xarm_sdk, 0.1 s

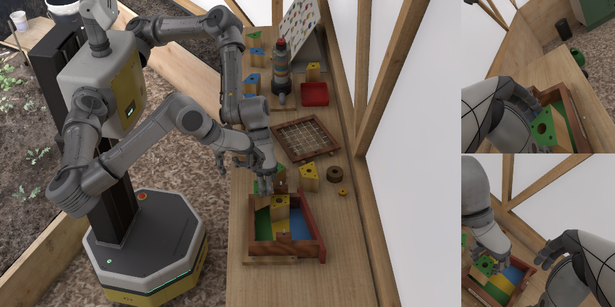R 612 -384 342, 0 0 -100, 94 34 0, 66, tips 12 10 134, 25 92 135, 7 92 135, -11 43 71. L 645 -268 155, 0 -1 -100, -46 89 -1, 45, tips 13 -18 134, 26 -82 136, 7 -77 135, -11 -46 60. Base. Camera 888 -1271 1268, -23 69 -69, 97 25 -7
right.set_servo_cartesian([612.2, -384.1, 342.1, -180.0, -0.3, 110.2])
right.set_gripper_position(537)
right.move_thumb(12.0, 10.1, 133.8)
right.move_index(25.2, 91.8, 135.4)
right.move_middle(6.7, 91.8, 135.0)
right.move_ring(-10.9, 43.5, 71.1)
left.set_servo_cartesian([645.2, -268.1, 155.4, -179.5, -0.2, -152.3])
left.set_gripper_position(368)
left.move_thumb(13.3, -18.4, 134.1)
left.move_index(25.7, -81.8, 135.5)
left.move_middle(6.7, -77.2, 135.2)
left.move_ring(-10.8, -46.4, 60.0)
base.move(0.0, 0.0, 0.0)

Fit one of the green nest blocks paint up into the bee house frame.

right.set_servo_cartesian([612.2, -384.2, 342.1, -179.9, -0.2, 110.2])
right.set_gripper_position(539)
right.move_thumb(11.5, 9.8, 133.8)
right.move_middle(6.7, 92.0, 135.0)
right.move_ring(-10.9, 43.6, 70.8)
left.set_servo_cartesian([644.5, -268.3, 153.3, -179.8, -0.6, -152.3])
left.set_gripper_position(247)
left.move_thumb(15.3, -41.6, 130.0)
left.move_index(24.6, -69.8, 133.4)
left.move_middle(6.7, -66.2, 132.2)
left.move_ring(-10.8, -46.5, 59.9)
base.move(0.1, 0.0, 0.0)
